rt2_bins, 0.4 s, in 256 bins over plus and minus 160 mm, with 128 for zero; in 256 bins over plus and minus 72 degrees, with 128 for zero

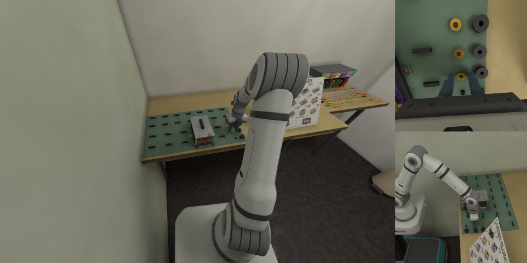R 556 -135 875, 0 1 -100, 9 -100 -1, 31. Camera 4 142 1456, 69 -7 -72, -10 -99 0

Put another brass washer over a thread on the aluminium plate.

0 128 128 128 128 128 128 225
